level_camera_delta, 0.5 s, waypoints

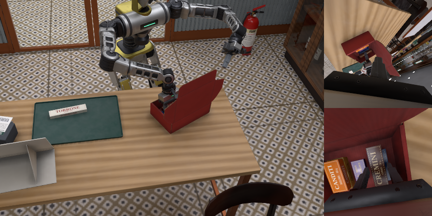R 117 1322 1273, 15 97 -19, -79 0 -61, 50. L 391 1158 1462, -37 55 -75, 34 -67 -66, 0. Base. Camera 1377, 4 71 70, 100 -5 0

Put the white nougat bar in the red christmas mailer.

R450432463 L500500500500500500501 B500500500
